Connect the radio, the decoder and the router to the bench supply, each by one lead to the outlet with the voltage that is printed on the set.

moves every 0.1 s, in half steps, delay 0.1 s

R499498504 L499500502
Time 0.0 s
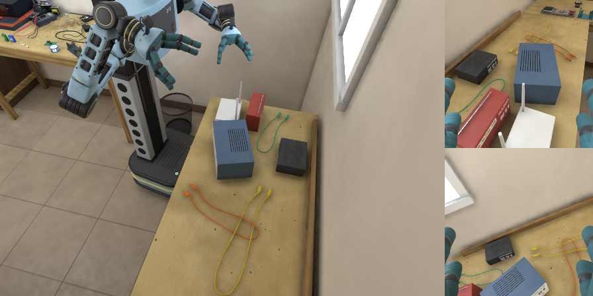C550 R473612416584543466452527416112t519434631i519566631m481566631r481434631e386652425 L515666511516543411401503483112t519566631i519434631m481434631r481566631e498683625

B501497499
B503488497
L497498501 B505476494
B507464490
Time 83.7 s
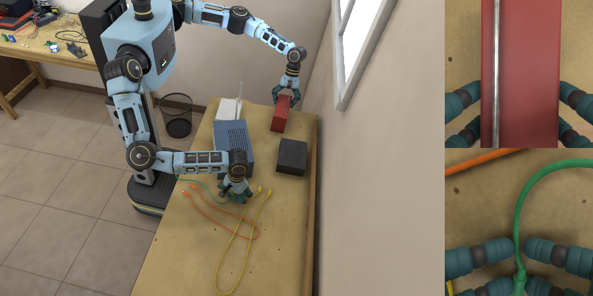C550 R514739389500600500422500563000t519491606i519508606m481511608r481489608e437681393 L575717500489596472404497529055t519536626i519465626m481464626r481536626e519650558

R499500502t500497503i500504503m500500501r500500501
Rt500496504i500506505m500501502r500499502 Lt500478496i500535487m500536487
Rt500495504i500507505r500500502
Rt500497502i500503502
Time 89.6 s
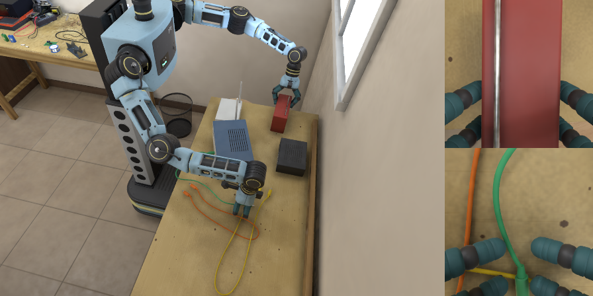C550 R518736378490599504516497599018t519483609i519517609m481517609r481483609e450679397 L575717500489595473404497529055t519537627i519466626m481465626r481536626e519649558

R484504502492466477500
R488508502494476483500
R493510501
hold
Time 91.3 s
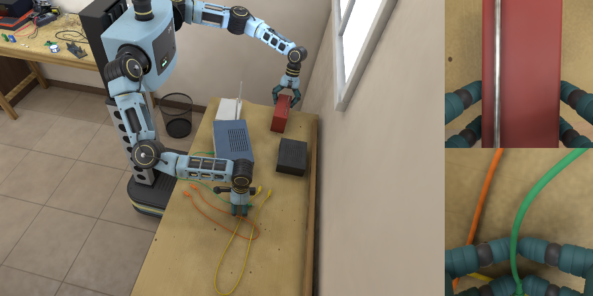C550 R517738378500600500500500600000t519494610i519507610m481511610r481490610e442681394 L575717500489595473404497529055t519537627i519466626m481465626r481536626e519649558

Rt500506499i500494499
Rt500502498i500498497m500499499r500502499
Rt500503496i500495495m500496498r500504498
Rt500504495i500493493m500494496r500506496
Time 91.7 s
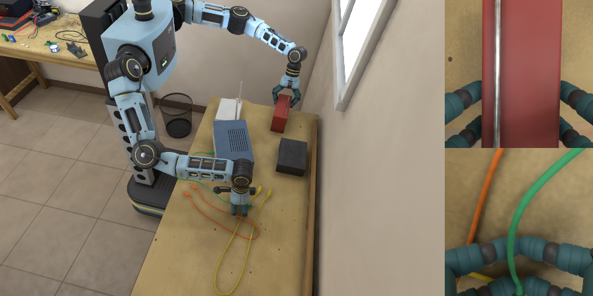C550 R517738378500600500500500600000t519495610i519507610m481510609r481491609e442681394 L575717500489595473404497529055t519537627i519466626m481465626r481536626e519649558

Rt500505496i500491494m500493496r500507496
Ri500492494
Rr500506496
Ri500493495m500495497r500505497
R499494502t500504497i500494496m500496497r500504497
R499486502t500503498m500496498r500503498
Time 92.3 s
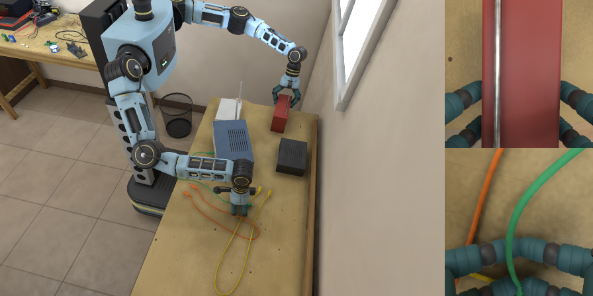C550 R517738378500600500500500600000t519495609i519506610m481509609r481491609e442681394 L575717500489595473404497529055t519537627i519466626m481465626r481536626e519649558

R499470502i500495497m500497498
R499458502r500503498
R499464502t500503498i500496497m500498498r500502498
R499478502m500498499r500502499
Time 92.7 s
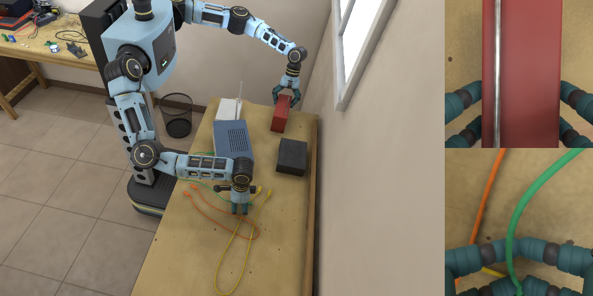C550 R517734378500600500500500600000t519495610i519506610m481510609r481491609e441679393 L575717500489595473404497529055t519537627i519466626m481465626r481536626e519649558

Rt500502498i500496497
hold
hold
R493480501496502494500
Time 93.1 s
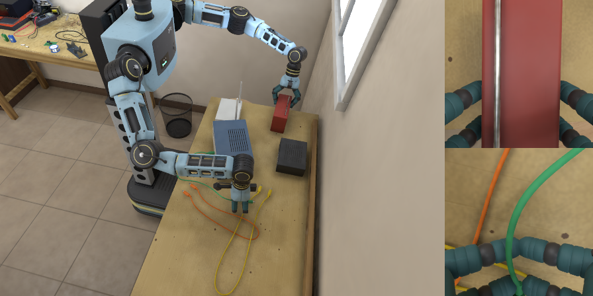C550 R517732378500600500500500600000t519495609i519506610m481510609r481490609e442679393 L575717500489595473404497529055t519537627i519466626m481465626r481536626e519649558

R484458502491504486500i500496498
R475430503484506476500e432494475
R467410508480506470500e419488472
R462394519481506471500e421480472
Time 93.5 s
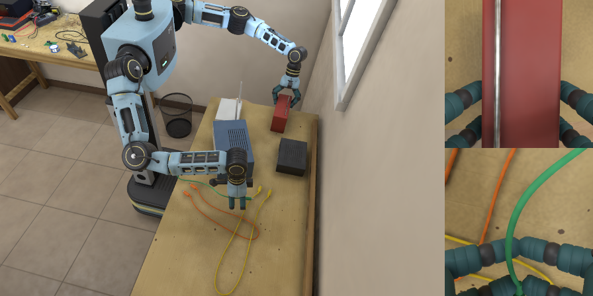C550 R514723378511599492503507600000t519495609i519507610m481510609r481490609e432678389 L575717500489595473404497529055t519537627i519466626m481465626r481537626e519650558

R459386533484504474500e429474474
R456386551491502484500
R456390566497500490500
R455396579503498499500e488458476
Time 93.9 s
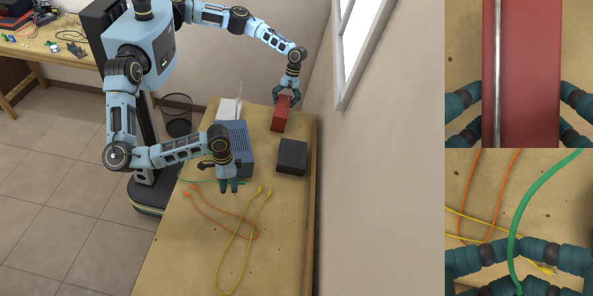C550 R508705384522596485506514599000t519495609i519507610m481510609r481490609e422674385 L575717500489595473404497529055t519537627i519466626m481465626r481537626e519650558

R457400586506496502500e499440470
R463406593507496505500e512424466
R469412600509496506500e525430471
R478422610510496506500e544444481
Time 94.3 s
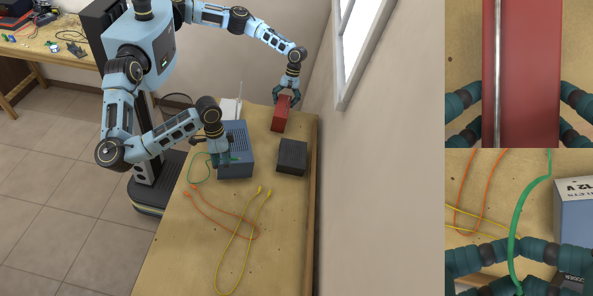C550 R501688401522597488504511599000t519495609i519506610m481510609r481490609e423664381 L575717500489595473404497529055t519537627i519466626m481465626r481537626e519649558

R487432618511496504500e565466494
R500448625512498503500e581476502
R513460628511498500500e594482512
R528474630512500498500e602482519
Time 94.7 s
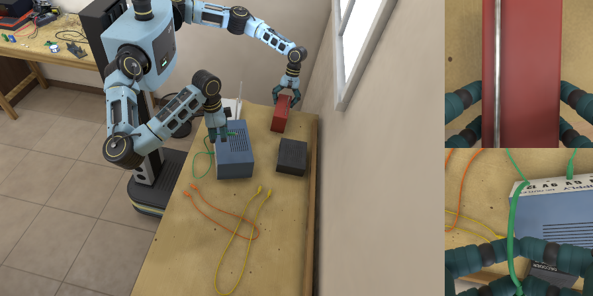C550 R501681418521598493503507600000t519495609i519506610m481510609r481490609e434659380 L575717500489595473404497529055t519537627i519466626m481465626r481537626e519650558

R540484630512500496500e605478527
R552496629510500496500e607472534
R563504622511500494500e601468538
R574512616510502491500e597478548
